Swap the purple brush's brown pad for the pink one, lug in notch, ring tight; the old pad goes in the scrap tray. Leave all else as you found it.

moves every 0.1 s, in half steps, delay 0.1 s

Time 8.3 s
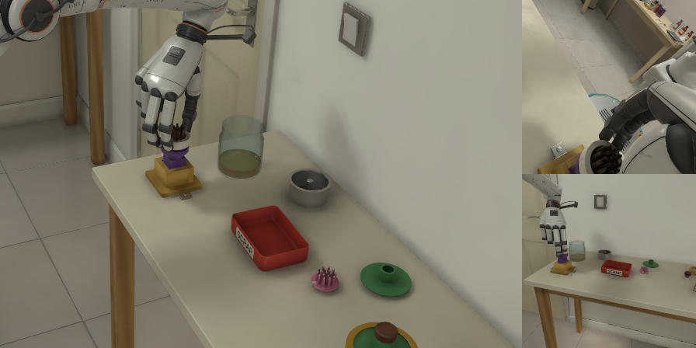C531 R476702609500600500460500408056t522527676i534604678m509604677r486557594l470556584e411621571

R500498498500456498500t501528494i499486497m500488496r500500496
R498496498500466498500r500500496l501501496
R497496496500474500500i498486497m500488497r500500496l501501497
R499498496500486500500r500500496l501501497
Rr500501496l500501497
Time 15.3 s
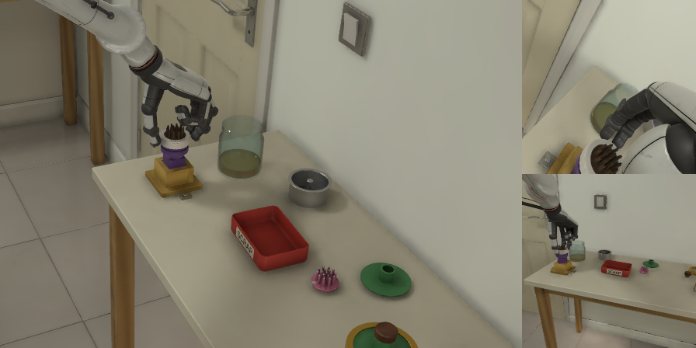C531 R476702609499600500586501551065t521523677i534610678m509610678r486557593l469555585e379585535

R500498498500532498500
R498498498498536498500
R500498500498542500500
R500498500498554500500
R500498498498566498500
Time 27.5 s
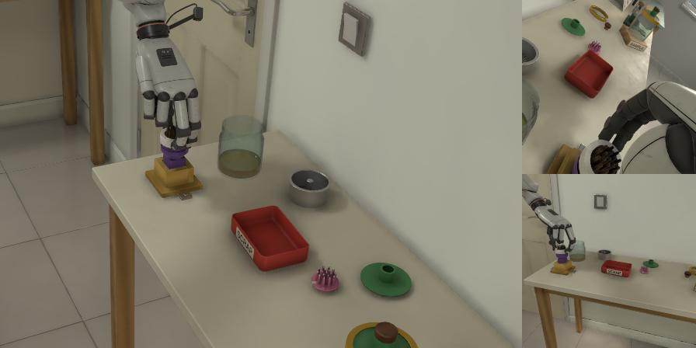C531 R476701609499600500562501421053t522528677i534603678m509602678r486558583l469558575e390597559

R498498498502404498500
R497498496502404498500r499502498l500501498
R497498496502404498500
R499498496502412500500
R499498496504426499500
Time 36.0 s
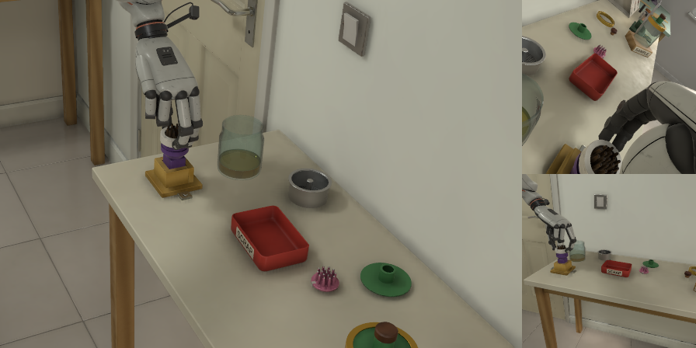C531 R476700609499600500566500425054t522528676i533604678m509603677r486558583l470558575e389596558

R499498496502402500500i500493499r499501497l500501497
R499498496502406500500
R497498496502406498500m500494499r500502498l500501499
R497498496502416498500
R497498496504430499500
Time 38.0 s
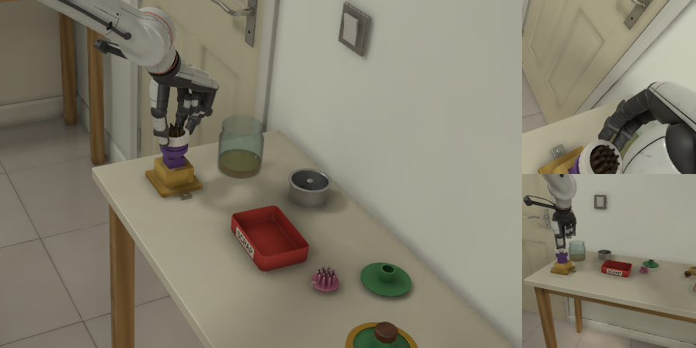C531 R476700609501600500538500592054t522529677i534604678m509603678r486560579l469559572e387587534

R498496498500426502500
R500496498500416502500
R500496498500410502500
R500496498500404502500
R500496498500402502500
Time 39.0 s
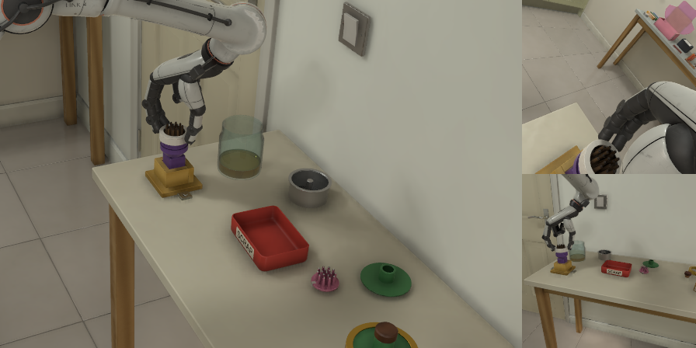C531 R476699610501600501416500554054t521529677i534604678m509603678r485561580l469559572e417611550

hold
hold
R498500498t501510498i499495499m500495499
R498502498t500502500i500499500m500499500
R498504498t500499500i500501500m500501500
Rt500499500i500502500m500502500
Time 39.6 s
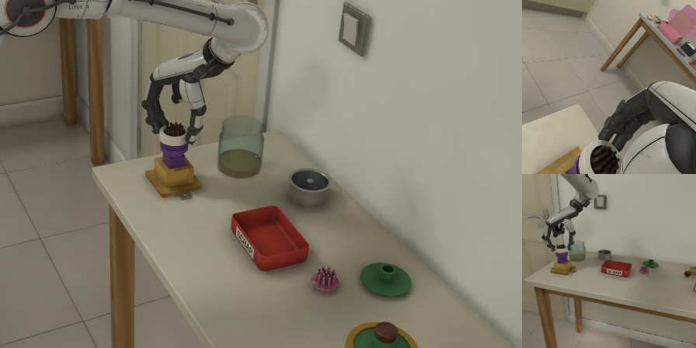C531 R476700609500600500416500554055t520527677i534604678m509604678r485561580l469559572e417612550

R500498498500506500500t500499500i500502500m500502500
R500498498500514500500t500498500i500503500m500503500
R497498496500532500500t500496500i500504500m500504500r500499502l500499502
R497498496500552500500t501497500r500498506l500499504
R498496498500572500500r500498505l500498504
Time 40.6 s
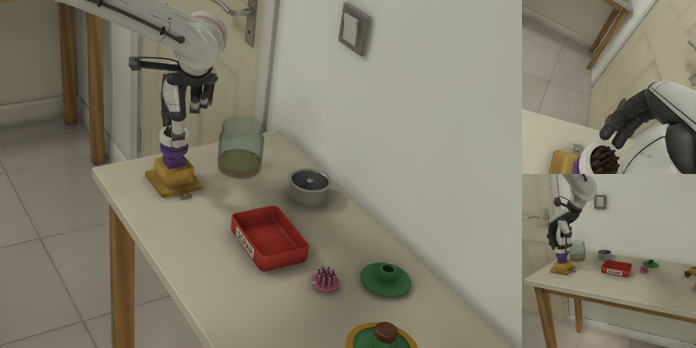C531 R476700609498600499501501600065t521523677i534609678m509609678r486557592l469557582e395591537

R498496498501572496500r500500501
R498496498499560496500l500499501
R496498499499552496500
R498498498500544498500l501499501
R498498498500538498500l501500501
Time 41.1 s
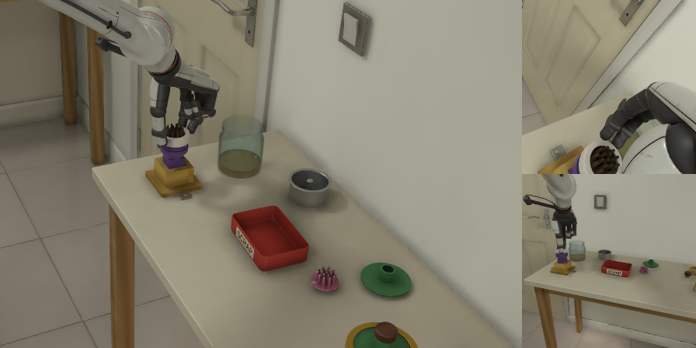C531 R476700609499600500558501581065t521523677i533609678m509609678r486557593l469556584e383586534

R500498500498536498500
R498498498498532498500
R498496498500530498500
R498498498500530498500
R500498500498528498500
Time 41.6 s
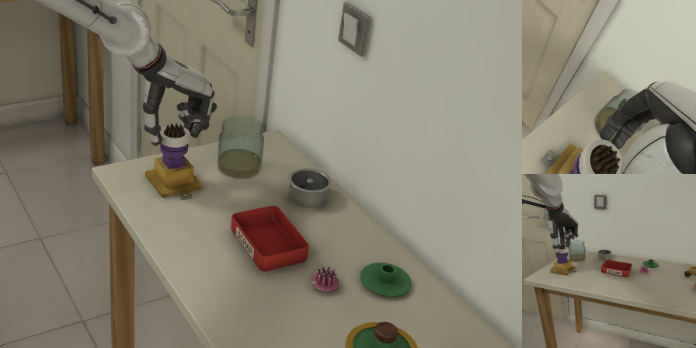C531 R475700609499600501581500559065t521523677i533609678m509609678r486557594l470556585e379584534

R500498500498528498500
R500498498498532498500
R500498498498536498500
R500498498498542498500
R500498500498552498500
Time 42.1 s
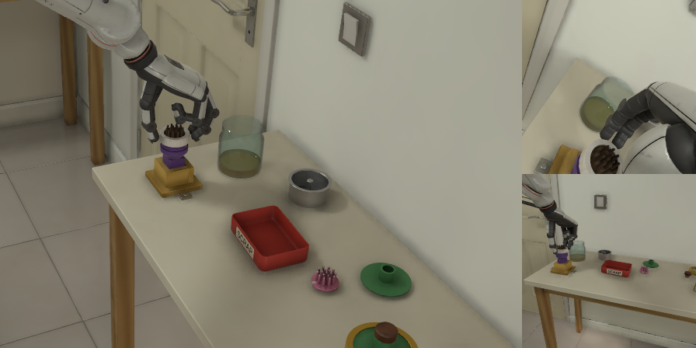C531 R476700609499600500595501532065t521523677i533609678m509609678r486557594l470556585e378585536

R500498500498558498500
R500498500498570498500
R498498498498586500500
R498500498498594500500
R498500498496596501500
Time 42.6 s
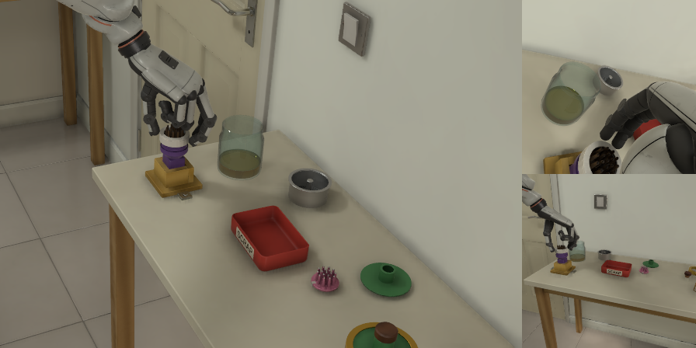C531 R476700609500600501594501465065t521523677i533609678m509609678r486557594l470556585e383590548

R498500500496596503500
R496502501498596502500
R496502499498596502500
R498502498498598502500
R498502500499600504500
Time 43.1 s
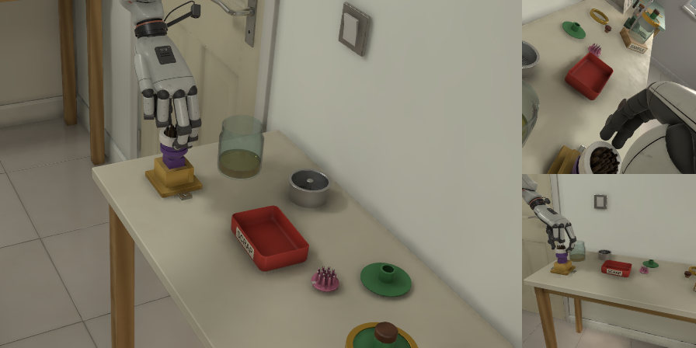C531 R476699609501600501529500404065t521523677i533609678m509609678r486557594l470556585e398606566

R498502500499600504500
R498502500501594504500t500505500i500495500m500495500
R498504498503578504500
R498502498503556504500t500505500i500495500m500495500
R498500498502532502500t500500499i500495500m500494500
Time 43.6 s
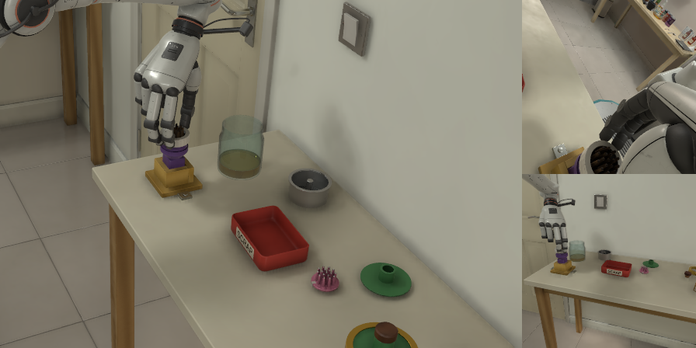C531 R476700609501600500449500414058t521526677i533605678m509605678r486557594l470556585e413624571

R498500498502512502500t501501500i500499500m500499500
R498498498500498502500t501507499i500498500m500498499r500500499l500500499
R500500498500480502500t501514498i500496499m500496498r500500496l500500496
R498500498500458500500t501517498i499494499m500493498l501501496
R498498498502438500500t501515498i499493499r500500496l501501496
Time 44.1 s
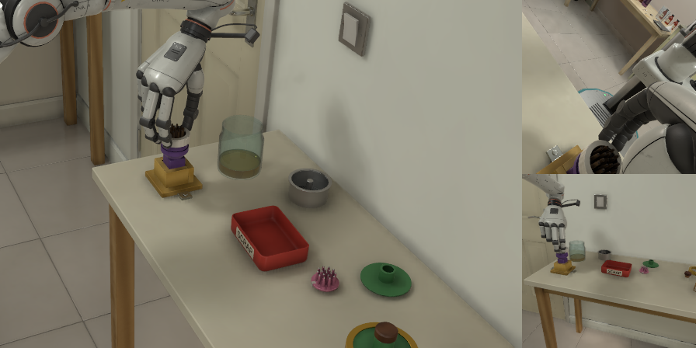C531 R476700609499600500450500413054t521528676i534604678m509604678r486557591l470556582e412623571

R498498498500418500500t501515498i499492499m500492498r500500496l501501496
R499498496500406498500r500501496
R497498496500402498500r500501496l500501497
R499498496500402498500r500501496l500501497
R500498498500400498500
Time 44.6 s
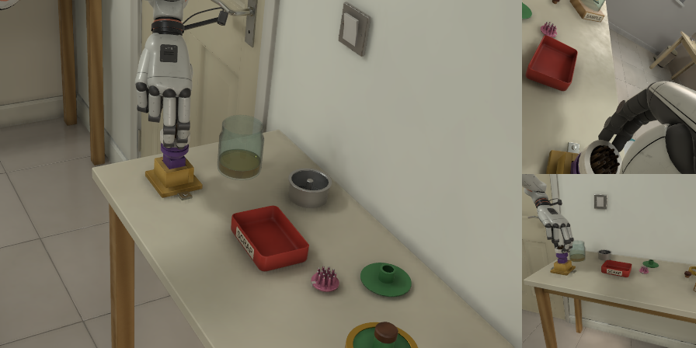C531 R476700609499600500528500404054t521528677i534603678m509603678r486558585l470558577e395603564

R500498498502402500500r500501496l500501497
R500498498502402500500
R499498496502404498500
R497498496502404498500t500516497r499502498l500501499
R497498496502406498500
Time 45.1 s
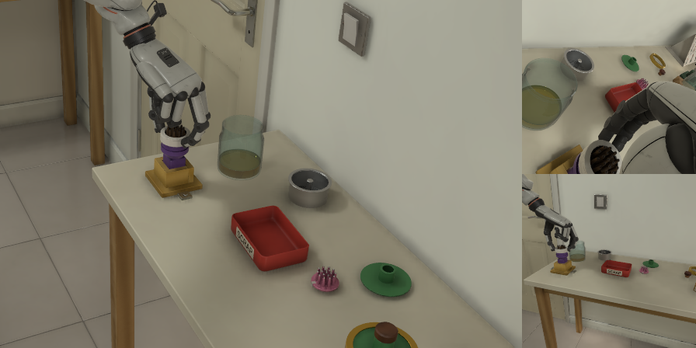C531 R476700609499600499593501464054t521528677i534603678m509603678r486558581l469559573e381588546

R499498496502418500500
R497498496502432500500
R498498498504442499500
R497498496504452499500
R499498496502458502500
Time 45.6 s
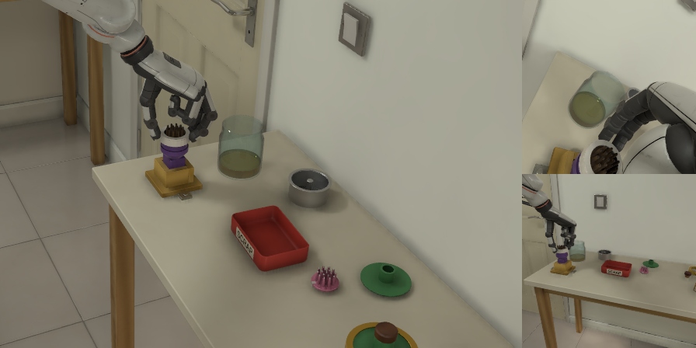C531 R475700609500600499595500531053t521528677i534604678m509603678r485560580l469560573e377584536

R500498498502464502500
R500498498502468502500
R499498496502470500500
R500498498502472500500
R500498498502470502500
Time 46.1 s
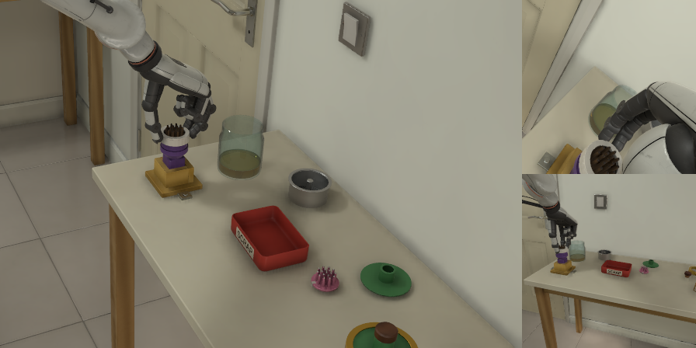C531 R476700609500600499580500560053t521528677i534604678m509603678r485560580l469560573e379584534

R500498498502468502500
R500498498502466500500
R500498498502464500500
R500498500502456502500
R500496500502450502500
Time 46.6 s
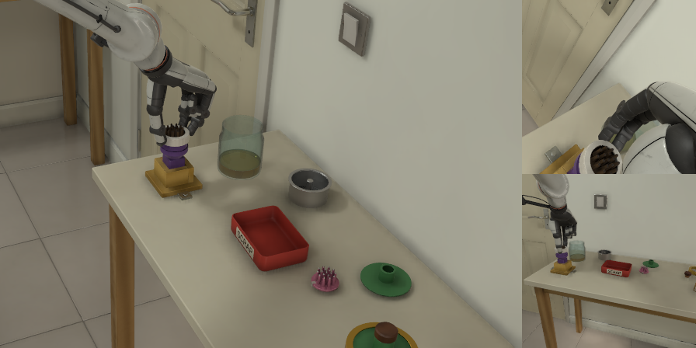C531 R476700609501600499557500582053t520528677i534604678m509603678r485560580l469560573e384586534

R500496498502442502500
R500498498500432500500
R500500498500422502500
R500498498500414502500
R499498496500408502500
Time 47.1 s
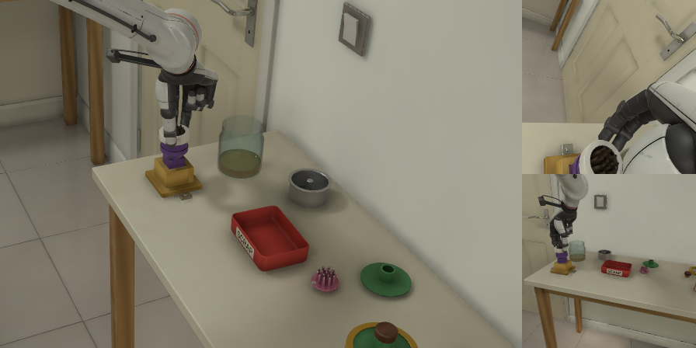C531 R476699610501600500497500600053t520528677i534603678m509603678r485560580l469560573e398593538

R499498496500404502500t502515497r500501499
R499500496499404504500
R497498496497414505500
R497498496497434505500
R499498496496460503500
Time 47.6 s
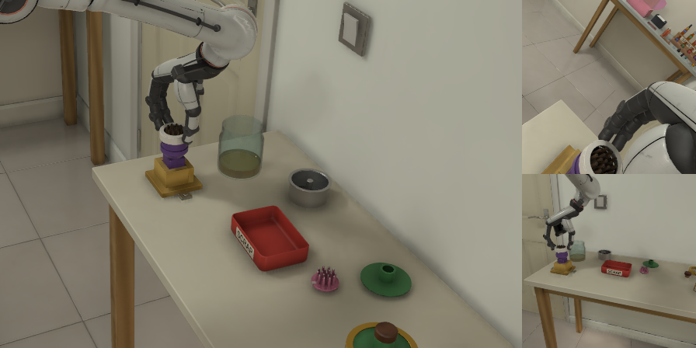C531 R476699610501600502423500563054t521528676i534604678m509603678r486561579l469560573e415609548

R500500498496486503500
hold
hold
R499496496
R497482496
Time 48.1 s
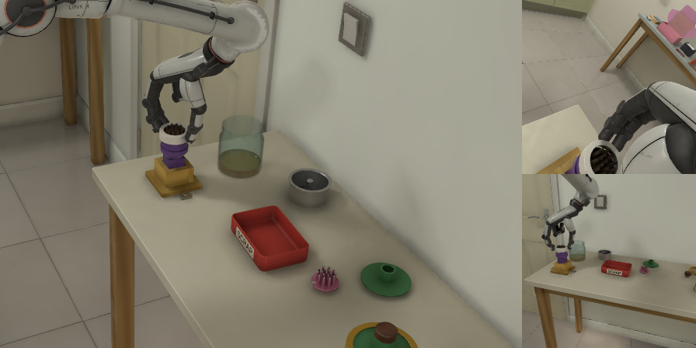C531 R476699609500600500416500554054t521528676i534604678m509603678r486561579l469560573e417611550

R497462496
R499432494500508500500
R503418481500518500500
R508450446500526500500
R510500416500530500500
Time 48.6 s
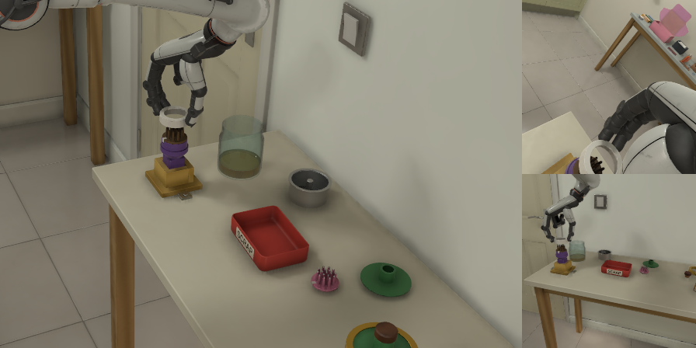C531 R476684606500600500421500561054t521528676i534604678m509603678r486561579l469560572e413605544

R513538405500532500500
R511556411500532500500
R511568420498532500500
R511574426498532500500
R510578428500532500500
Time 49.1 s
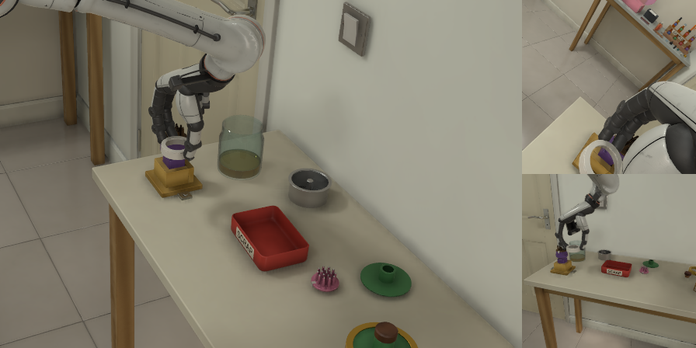C531 R480698583500600500443500582054t521528676i534604678m509603678r486561579l469560572e409599532

R508580430500532498500
R506580445500532498500
R504580461500528498500
R501568480500518498500
R499550494t501511499i499494499m500495499
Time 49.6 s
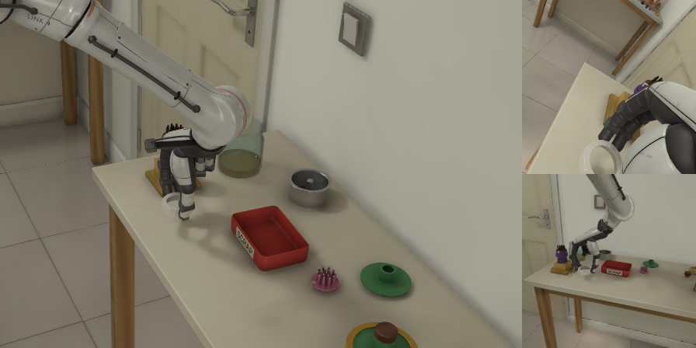C531 R482720568499600500469500595054t521528676i534604678m509603678r486561579l469560572e413600526

R498530500499502496500t500504500i500498500m500498500
R498516500t500499500i500501500m500501500
R496506501t500499500i500502500m500501500
Rt500499500i500502500m500502500
Rt500498500i500502500m500502500
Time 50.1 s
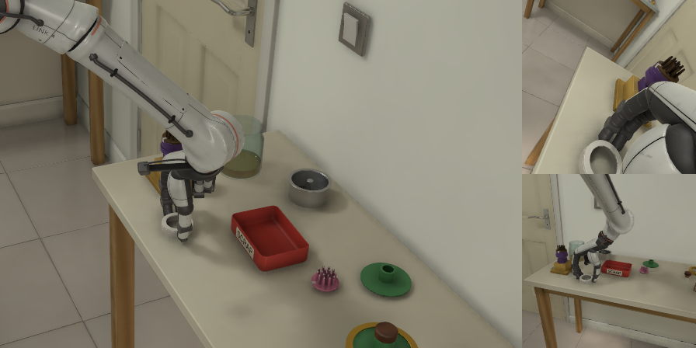C531 R482727568500600500471500596057t521526677i534605678m509605678r486561579l469560572e414601527

Rt500495500i500506500m500506500r500499502l500499502
Rt500494500i500506500m500506500r501496504l500500504
Rt500496500r500497509l501498505
Rr500499506l502497508
R500496498t501500500r500500504
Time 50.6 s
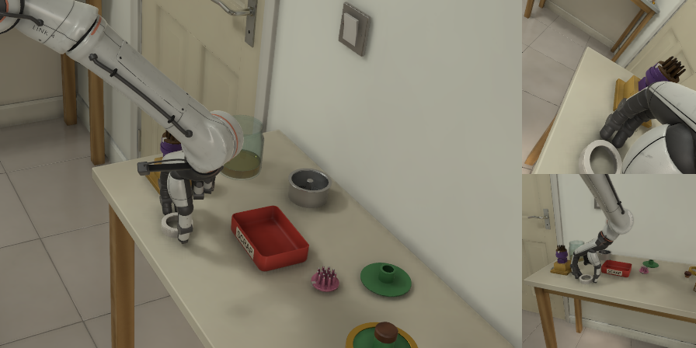C531 R482727568500600500471500596069t521521677i534612678m509611678r486557586l469558577e414601527

R500482498r500500503l500499503
R498462500t500504500i500497500m500497500r500500506l500499504
R496434503502498498500t500505500i500495500m500494500
R495412509503498495500t500505500i500494500
R490408530507498491500t500504500i500494500m500494500r500500501
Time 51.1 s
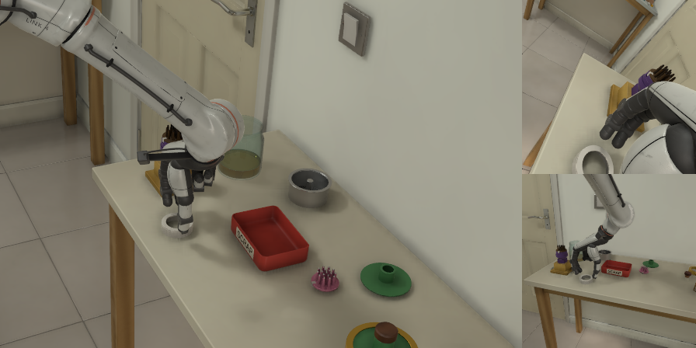C531 R482716569502600501470500595062t521524677i534608678m509607678r486557593l469555585e407596526

R485416553512496484500t500504500i500495500
R483422565514494482500t500504500
R483424567515494480500t500501500m500498500
R482428571515494480500t500505499i499497499m500497499r500500498l501500498
R481436576516494482500t500501500i500499500m500499500r499500500l501500499
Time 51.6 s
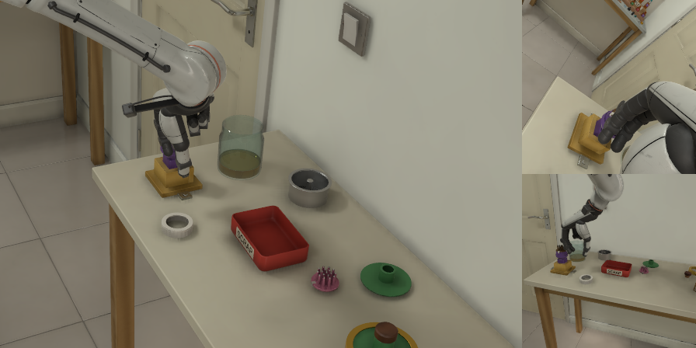C531 R479694585517598512466494594052t521529677i534602678m509602678r486557594l470555585e392588527

R479448582516494482500t500501500i500501500m500501500
R480464584515494480500r500500501l500500501
R482502569515494480500i500501500
R485542551514496482500t500502500i500496500m500497500
R493560523510498486500t500505500i500494500m500495500
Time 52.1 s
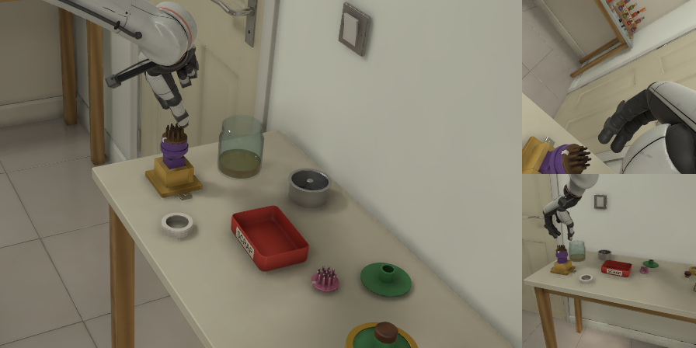C531 R475687606533591525459490591051t521530677i534603678m509602678r486557594l470555585e385586529

R497556505507498491500m500495500
R497542496505498495500t500504500i500494500m500495500
R499526496t500504500i500494500m500495500
R500512498t500504500i500494500m500495500
Rt500504500i500494500m500495500
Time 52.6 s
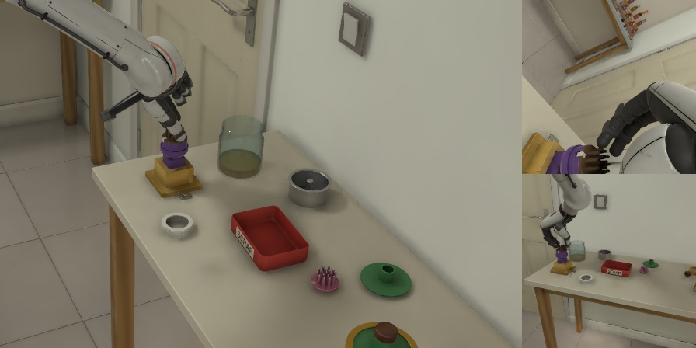C531 R475698608538588529458488590035t522537677i534593678m509594678r486557594l470555585e388587531

Rt500504500i500494500m500495500
Rt499500500i500499500m500499500
Rt500506499i499497499m500498499r500500499l500500499
Rt501512497i499495498m500496498r500500496l501500496
Rt501516496i499493498m500493497
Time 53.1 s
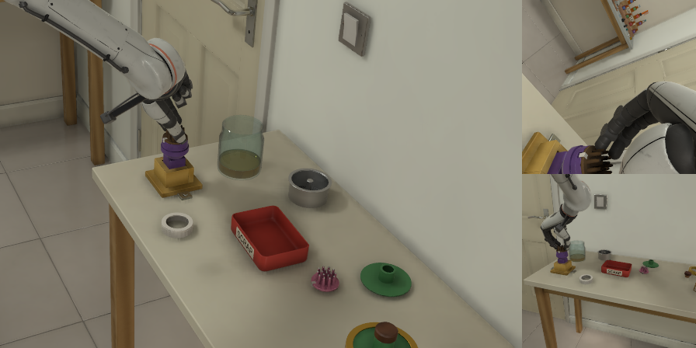C531 R475698609538588529458488590030t521538677i534589678m509591678r486557593l470555584e388587531

R497496496r500500496l501501496
R497492496t501515496i499491497m500492497r500500496l501501496
R497486496r500500496
R497484496r500501496l501501497
R497484496i498492498r500501496l500501497
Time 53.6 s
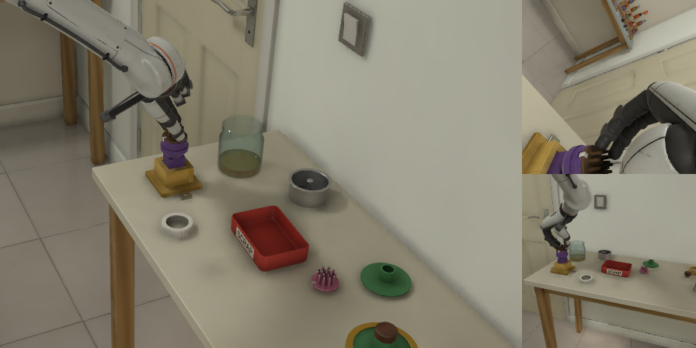C531 R475696608538588529458488590028t521540676i534589678m509590678r486557586l470556578e387586530

R498484498
R500488498r499501496l500501497
hold
hold
Rr500502498l500501498
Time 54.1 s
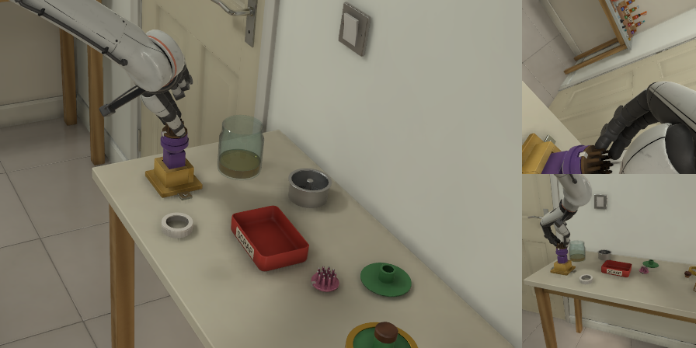C531 R475694608538588529458488590028t521540676i534589678m509590678r486558581l470558574e386586530

hold
R500504500
R500512502
R500514500
R498512498
R497508496
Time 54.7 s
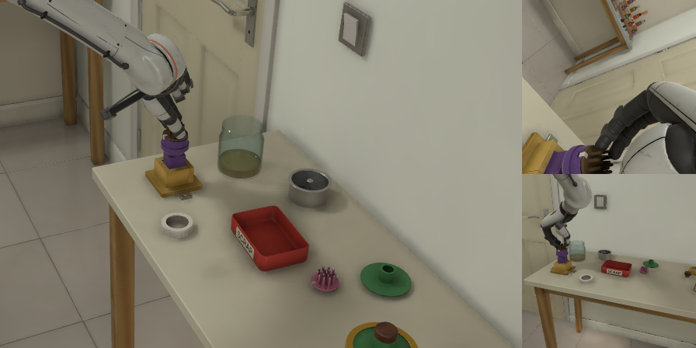C531 R475697608538588529458488590028t521540676i534589678m509590678r486560580l469559572e388587530

R499504496
hold
R499496496
R499494496
R499492496
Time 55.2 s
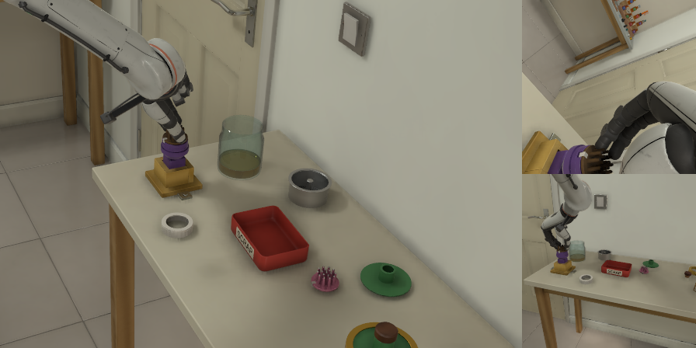C531 R475698608538588529458488590028t522540676i534589678m509590678r486560580l469559572e388587530

R499488496
R500486498
R500484498
R498486498
R498490498
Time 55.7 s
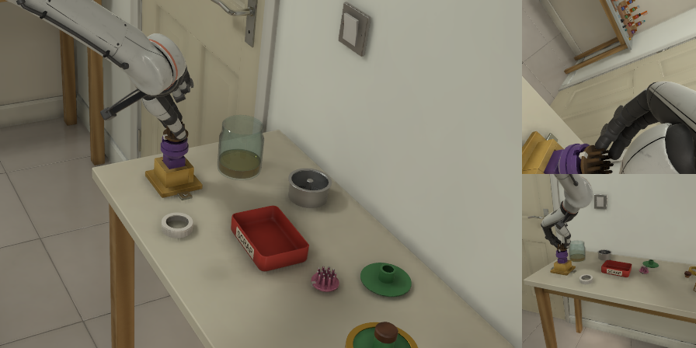C531 R475694607538588529458488590028t522540676i533589678m509590678r486560580l469559572e387586530

Rt502515497r499502499
hold
hold
R500484498500502500500
R502466498500506500500
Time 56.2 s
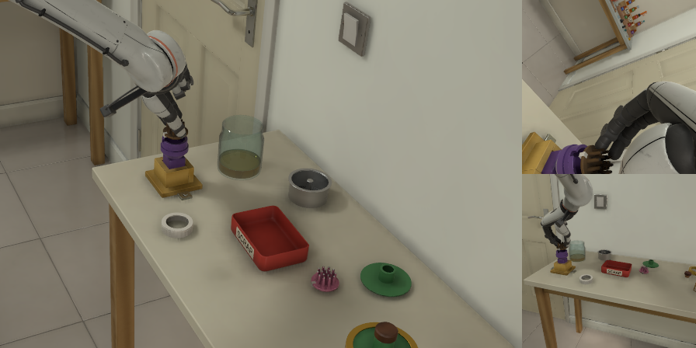C531 R475694607538588529458488590028t522540677i533589678m509590678r485561579l469559572e386586529

R512450486500508500500
R528450472498512500500
R550476454500514500500
R566510442500514502500
R573528435500514502500
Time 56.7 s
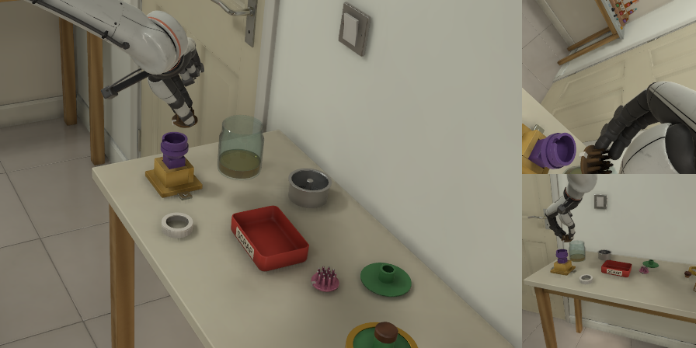C531 R483685600541588525467489594028t522540677i533589678m509590678r485561579l469559572e386586527

R573530435500516500500
R570530437500516498500
R569530435498516498500
R570530437498514498500
R570530437499514496500
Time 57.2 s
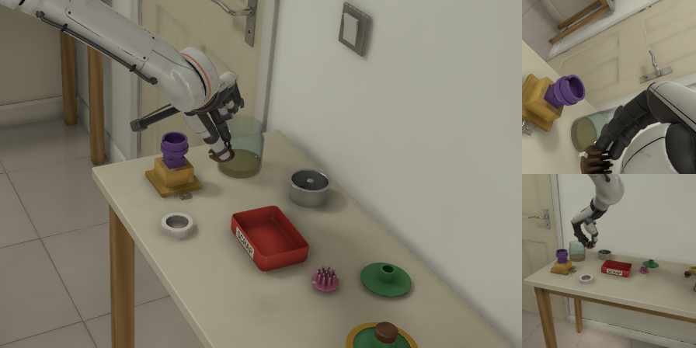C531 R503694582542589519480488597028t522540677i533589678m509590678r485561579l469559572e399591524

R570530437499516496500
R569530435499516496500
R566528440500514498500
R559524447500514498500
R543516461499510496500
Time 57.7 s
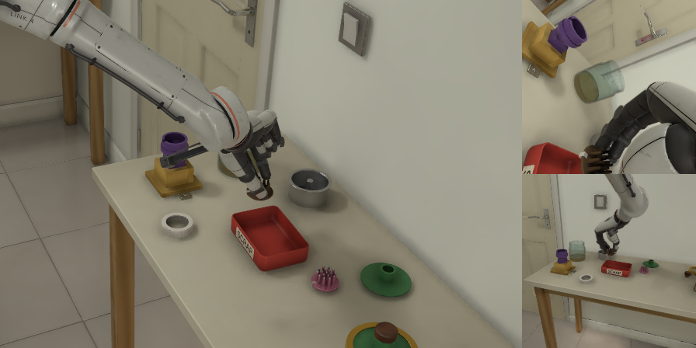C531 R523702565545588514493488599028t522540677i533589678m509590678r485561579l469559572e411598520

R525510476499506496500
R511504490
hold
R498496500
hold
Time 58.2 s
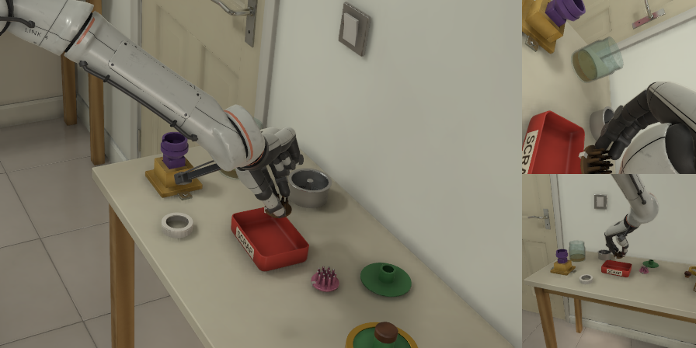C531 R528704560547588512497488599028t522540677i533589678m509590678r485561579l469559572e413600519

hold
hold
Rt501516496i499492498m499494498
hold
R496496501
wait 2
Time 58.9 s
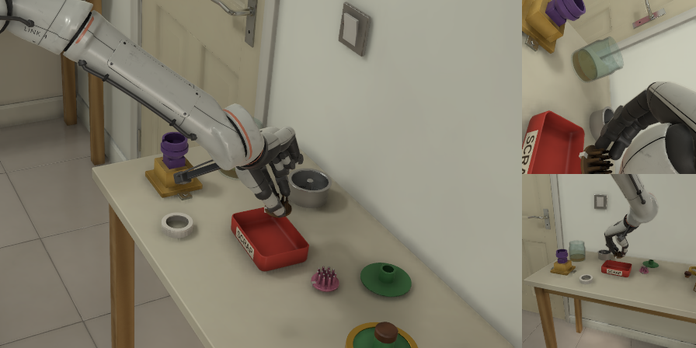C531 R528704561547588512497488599028t522540677i534589678m508590678r485561579l469559572e413600519

hold
R494512499
R490526497
R487548496
R487564494
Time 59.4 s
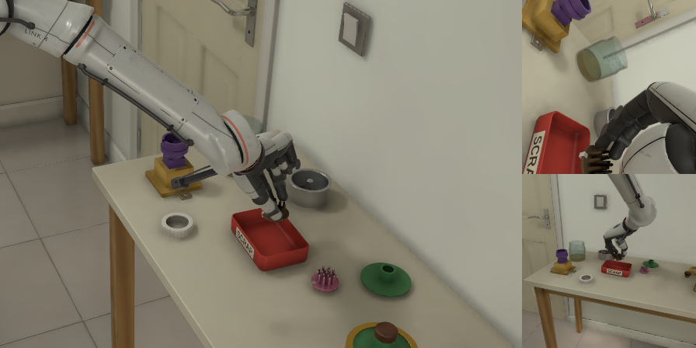C531 R526710560547588512497488599028t522540677i534589678m508590678r485561579l469559572e414601519

R491564495
R496550499t501512497i499494498m500495498
R496532501t500504499i500498499m500498499
R496520501t500499500i500501500m500501500l500500501
R498508500t500499500i500501500m500501500l500500501
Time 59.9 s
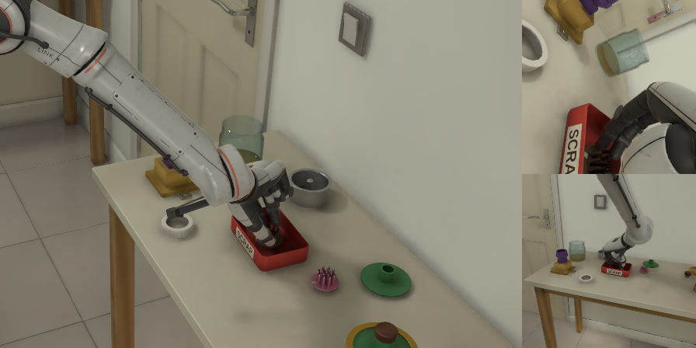C531 R525723560547588512497488599030t522539677i534590678m508591678r485561579l469559572e419605519

Rt500498500i500502500m500502500l501500500
Rt500498500i500503500m500502500l501500500
Rt500495500i500507500m500506500r500499502l501499501
Rt500495500i500508500m500507500r500500505l500500504
Rt500497500r500498505l501498504
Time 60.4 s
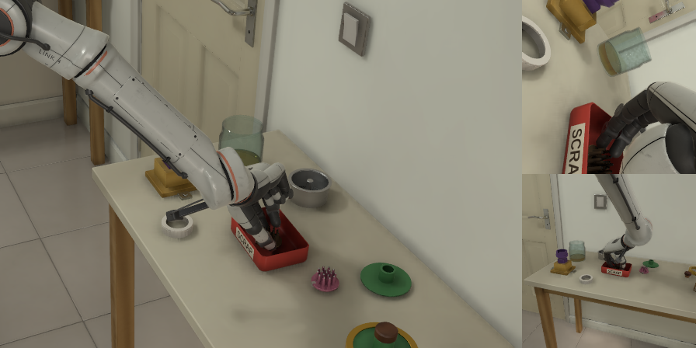C531 R525723560547588512497488599042t521534677i534597678m508597678r485561581l469559574e419606519

Rr500497509l501497508
R498494498t500501500r500498506l501498505
R498480498r500501505l500500504
R500462498500502502500t500498500i500502500m500502500r500500503l501500502
R509446491503510508500t500493500i500507500m500507500r500500503l501500502
